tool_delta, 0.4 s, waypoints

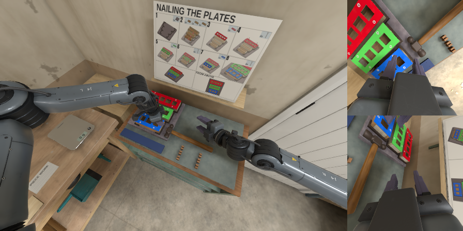R 132 520 283, -45 48 75, -6 -85 52, 45. L -72 569 329, 18 97 14, 23 10 -97, 44. Base. Head 8 58. Camera 728, 0 85 53, 100 0 0

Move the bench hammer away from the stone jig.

R523489525522491523500 L473479477512517472500
